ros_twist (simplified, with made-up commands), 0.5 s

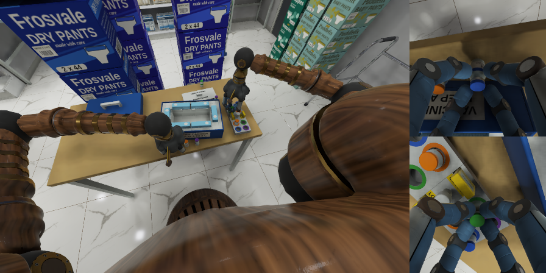R 557 -376 63, -3 1 -100, 100 0 -3, 16, tips 0 -18 179, 17 0 179, 0 18 179, -19 0 179. L 452 2 46, 25 -7 -97, -46 87 -18, 28, tips 0 24 179, 23 -1 179, 0 -24 179, -24 0 179. Base. Camera 98 -26 673, 47 -18 -86, -36 -93 0

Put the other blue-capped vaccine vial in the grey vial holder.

right_twist: {linear: {x: 0.000, y: 0.001, z: -0.019}, angular: {x: 0.00, y: 0.00, z: 0.00}}
right_gripper: {position: 0.001}
right_thumb: {thumb_x: 0.000, thumb_y: 0.000, thumb_z: 0.000}
right_index: {index_x: 0.000, index_y: 0.000, index_z: 0.000}
right_middle: {middle_x: 0.000, middle_y: 0.000, middle_z: 0.000}
right_ring: {ring_x: 0.000, ring_y: 0.000, ring_z: 0.000}
left_twist: {linear: {x: 0.000, y: 0.000, z: 0.000}, angular: {x: 0.00, y: 0.00, z: 0.00}}
left_gripper: {position: 0.028}
left_thumb: {thumb_x: 0.000, thumb_y: 0.000, thumb_z: 0.000}
left_index: {index_x: 0.000, index_y: 0.000, index_z: 0.000}
left_middle: {middle_x: 0.000, middle_y: 0.000, middle_z: 0.000}
left_ring: {ring_x: 0.000, ring_y: 0.000, ring_z: 0.000}
cmd_vel: {linear: {x: 0.000, y: 0.000}, angular: {z: 0.000}}
